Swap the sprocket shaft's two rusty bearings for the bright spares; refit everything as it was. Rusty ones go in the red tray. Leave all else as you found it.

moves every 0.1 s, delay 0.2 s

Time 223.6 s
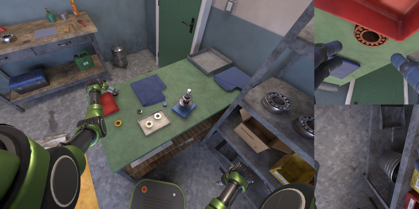C554 R608729278532591528569458558126t500425646i512574647m488574647e538653218 L412690424543582537424511564064t500542645i512460646m488460646e428631311

L500505499
L501512499
L501518499
L501520499
L500518499
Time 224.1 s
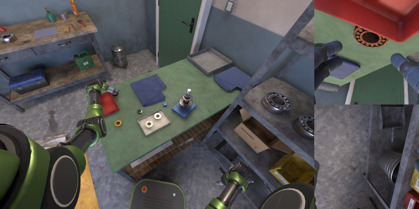C554 R608729278532591528569458558126t500425646i512574647m488574647e538653218 L412693425543582537424511564064t500542645i512460646m488460646e427631311

L500514499
L500508499
hold
hold
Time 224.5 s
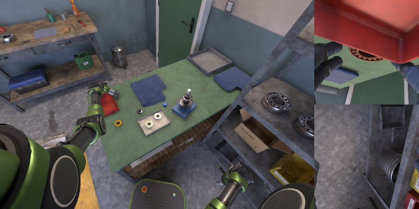C554 R608729278532591528569458558126t500425646i512574647m488574647e538653217 L412699425543582537424511564064t500542645i512460646m488460646e427629312

hold
L501490499
L501481499
L501473499
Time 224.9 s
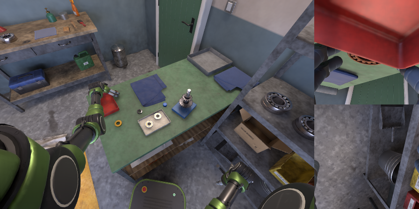C554 R608729278532591528569458558126t500425646i512574647m488574647e538653218 L412698425543582537424511564064t500542645i512460646m488460646e427629312

L501473498
L501481498
L500489499
hold
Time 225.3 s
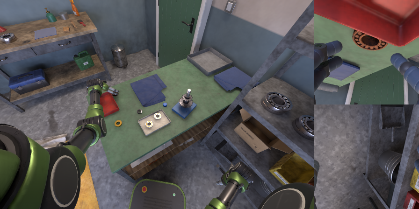C554 R608729278532591528569458558126t500425646i512574647m488574647e538653218 L413691425543582537424511564064t500542645i512460646m488460646e428631311

hold
hold
hold
L500506498501500500500
L500513498
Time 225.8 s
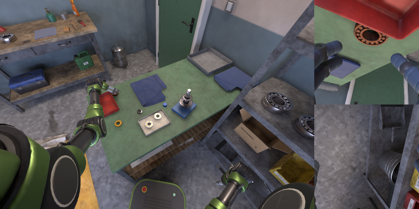C554 R608729278532591528569458558126t500425646i512574647m488574647e538653218 L412690425543582537424511564064t500542645i512460646m488460646e428631311

L500519498
L500520499
L500517499
L500513499
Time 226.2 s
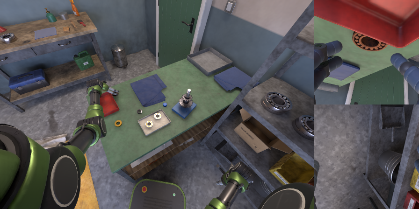C554 R608729278532591528569458558126t500425646i512574647m488574647e538653218 L412694425543582538424511564064t500542645i512460646m488460646e427631311

L501508498
L501503499
hold
hold
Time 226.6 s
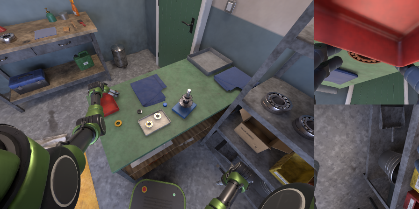C554 R608729278532591528569458558126t500425646i512574647m488574647e538653218 L412699424543582538424511564064t500542645i512460646m488460646e427630312

hold
L500490499
L500480499
L500473499
L501474498
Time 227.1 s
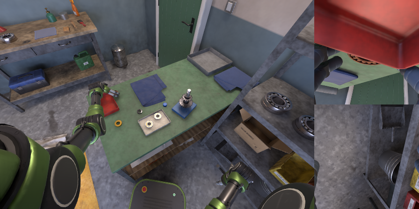C554 R608729278532591528569458558126t500425646i512574647m488574647e538653217 L412698425543582538424511564064t500542645i512460646m488460646e427630312

L501481498
L501489499
hold
hold
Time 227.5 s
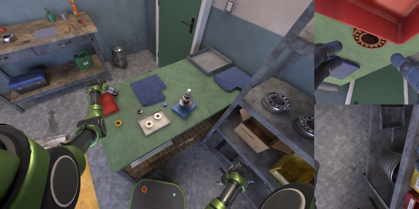C554 R608729278532591528569458558126t500425646i512574647m488574647e538653218 L412690424543582538424511564064t500542645i512460646m488460646e428632310

hold
hold
L500506499
L500513499
L500519499
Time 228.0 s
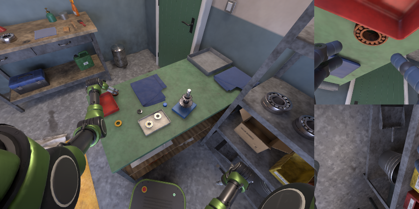C554 R608729278532591528569458558126t500425646i512574647m488574647e538653218 L412690425543582538424511564064t500542645i512460646m488460646e428632310

L501520499
L501517499
L501513499
hold
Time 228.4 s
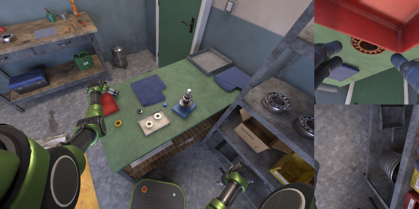C554 R608729278532591528569458558126t500425646i512574647m488574647e538653218 L412696425543582538424511564064t500542645i512460646m488460646e427630312

L500503499
hold
hold
hold
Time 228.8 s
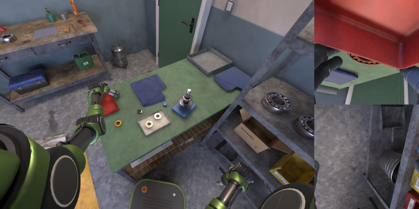C554 R608729278532591528569458558126t500425646i512574647m488574647e538653218 L412699425543582538424511564064t500542645i512460646m488460646e427629312

L500490499
L500481499
L501473499
L501473498
L501480498
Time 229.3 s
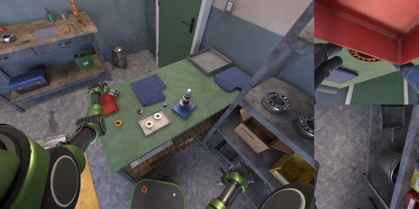C554 R608729278532591528569458558126t500425646i512574647m488574647e538653217 L412695425543582538424511564064t500542645i512460646m488460646e427631311

hold
hold
hold
hold
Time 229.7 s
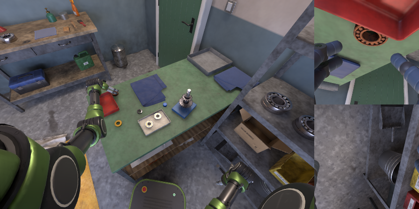C554 R608729278532591528569458558126t500425646i512574647m488574647e538653218 L412690425543582538424511564064t500542645i512460646m488460646e428632310

L501506499
L501513499
L501519499
L500520499
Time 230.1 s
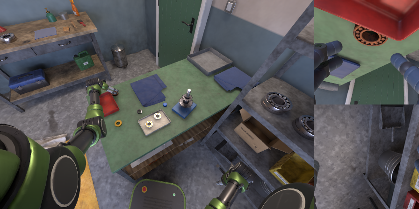C554 R608729278532591528569458558126t500425646i512574647m488574647e538653218 L412692425543582538424511564064t500542645i512460646m488460646e427631311

L500517499
L500513498
L500508498
hold
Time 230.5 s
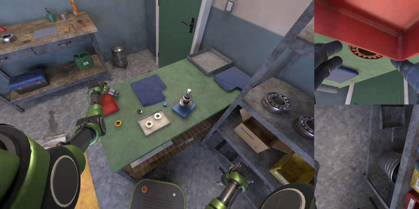C554 R608729278532591528569458558126t500425646i512574647m488574647e538653217 L412698425544582538424511564064t500542645i512460646m488460646e427630312

hold
hold
L501490499
L501480499
L501473499
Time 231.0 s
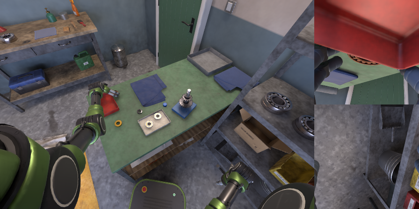C554 R608729278532591528569458558126t500425646i512574647m488574647e538653218 L412699424543582538424511564064t500542645i512460646m488460646e427630312

L501474499
L501481499
hold
hold
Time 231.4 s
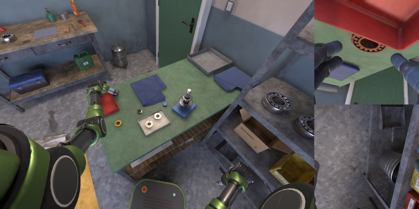C554 R608729278532591528569458558126t500425646i512574647m488574647e538653218 L412691425543582538424511564064t500542645i512460646m488460646e428632310

L500498499
L500498499
hold
L500502499
L500509499
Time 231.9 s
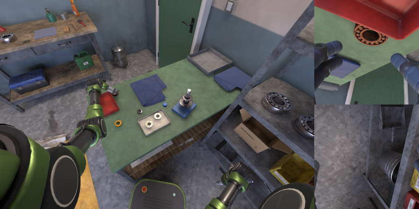C554 R608729278532591528569458558126t500425646i512574647m488574647e538653218 L412690425543582538424511564064t500542645i512460646m488460646e428632310

L500516499
L500519499
L500518499
L500515498
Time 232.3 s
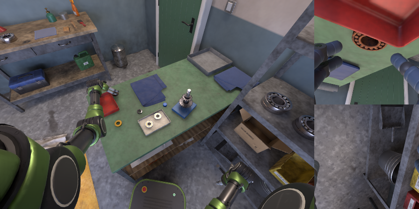C554 R608729278532591528569458558126t500425646i512574647m488574647e538653218 L412694425543582538424511564064t500542645i512460646m488460646e427631311

L501511498
hold
hold
hold
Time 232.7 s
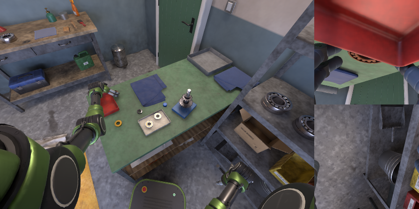C554 R608729278532591528569458558126t500425646i512574647m488574647e538653218 L412699424543582538424511564064t500542645i512460646m488460646e427630312

L500499499
hold
L500497499
L500490499
L500481499
L501475499
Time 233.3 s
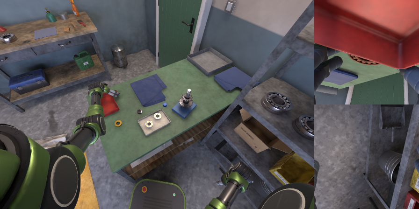C554 R608729278532591528569458558126t500425646i512574647m488574647e538653217 L412697425543582538424511564064t500542645i512460646m488460646e427630312

L501474499
L501480499
hold
hold
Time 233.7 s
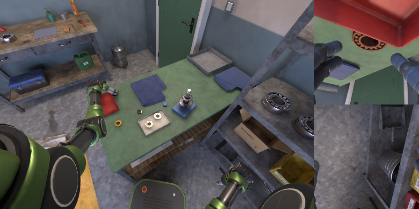C554 R608729278532591528569458558126t500425646i512574647m488574647e538653218 L412690425543582538424511564064t500542645i512460646m488460646e427631310

hold
hold
L501506499
L501513499
L501519499
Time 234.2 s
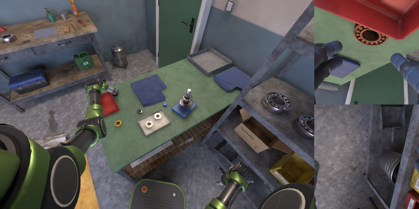C554 R608729278532591528569458558126t500425646i512574647m488574647e538653218 L412690425543582538424511564064t500542645i512460646m488460646e428631310

L501520499
L500517499
L500513499
L500508498
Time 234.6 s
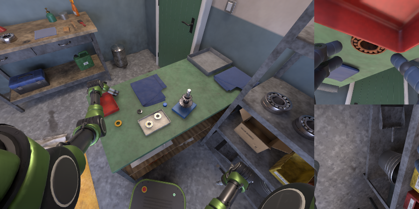C554 R608729278532591528569458558126t500425646i512574647m488574647e538653218 L412696425543582538424511564064t500542645i512460646m488460646e427630312

hold
hold
hold
L501490499
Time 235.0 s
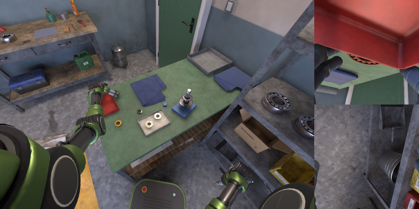C554 R608729278532591528569458558126t500425646i512574647m488574647e538653218 L412699425543582538424511564064t500542645i512460646m488460646e427630312

L501480499
L501473500
L501473499
L500481499
